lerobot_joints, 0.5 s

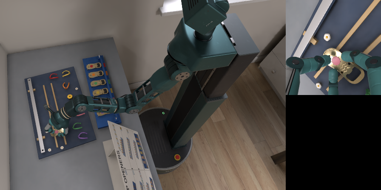R joints 1 27 92 16 -55 165, 669 29 38, 41 9 -91, -88 -21 -42, 26, tips 0 -14 148, 22 13 152, -21 12 152. Torso joints 579. Base. Camera 419 488 1135, -19 -46 -87, -97 24 9
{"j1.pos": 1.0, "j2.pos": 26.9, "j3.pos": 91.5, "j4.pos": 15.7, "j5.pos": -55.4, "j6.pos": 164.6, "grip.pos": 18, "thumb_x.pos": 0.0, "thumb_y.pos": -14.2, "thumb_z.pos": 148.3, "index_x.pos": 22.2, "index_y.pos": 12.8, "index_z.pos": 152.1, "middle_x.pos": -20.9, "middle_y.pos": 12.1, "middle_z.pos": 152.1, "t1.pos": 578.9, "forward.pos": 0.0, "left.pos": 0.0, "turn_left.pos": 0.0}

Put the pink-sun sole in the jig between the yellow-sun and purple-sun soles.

{"j1.pos": 1.4, "j2.pos": 26.7, "j3.pos": 94.5, "j4.pos": 15.6, "j5.pos": -58.1, "j6.pos": 165.1, "grip.pos": 8, "thumb_x.pos": 0.0, "thumb_y.pos": -14.0, "thumb_z.pos": 148.2, "index_x.pos": 7.2, "index_y.pos": 4.8, "index_z.pos": 145.2, "middle_x.pos": -5.9, "middle_y.pos": 3.1, "middle_z.pos": 145.1, "t1.pos": 579.0, "forward.pos": 0.0, "left.pos": 0.0, "turn_left.pos": 0.0}
